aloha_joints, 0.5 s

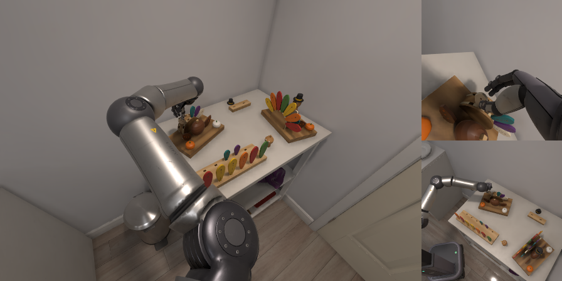R joints 114 28 -82 82 106 -67 -91, 333 -644 1004, 0 -7 -100, 88 -47 3, 19, tips 12 23 105, 20 55 106, 5 55 105, -9 34 55. Torso joints 779. Base. Head -78 45. Camera 68 -83 1455, 15 -69 -71, -98 -21 0
[1.993, 0.481, -1.427, 1.426, 1.844, -1.168, -1.593, 0.23, 0.012, 0.023, 0.105, 0.020, 0.055, 0.106, 0.005, 0.055, 0.105, -0.009, 0.034, 0.055, 0.779, 0.000, 0.000, 0.000, -1.357, 0.785]

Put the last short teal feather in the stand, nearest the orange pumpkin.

[2.169, 0.568, -1.575, 1.711, 1.764, -1.435, -1.667, 0.24, 0.012, 0.023, 0.105, 0.020, 0.055, 0.105, 0.005, 0.055, 0.105, -0.009, 0.034, 0.055, 0.780, 0.000, 0.000, 0.000, -1.356, 0.785]
